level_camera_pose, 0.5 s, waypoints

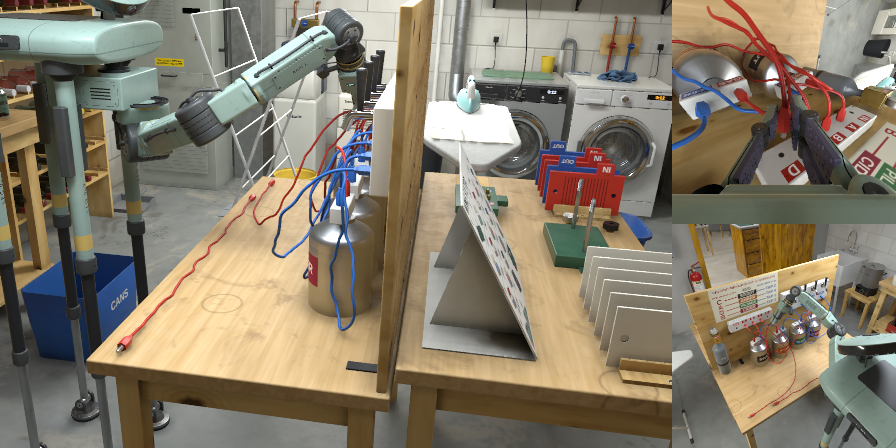R 73 312 1608, 22 81 55, 12 -58 80, 15. Base. Camera 1458, 1 36 93, 100 -3 0
R518578652522581555512442580015 B500500500

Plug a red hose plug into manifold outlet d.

R525578650523581554512442581000
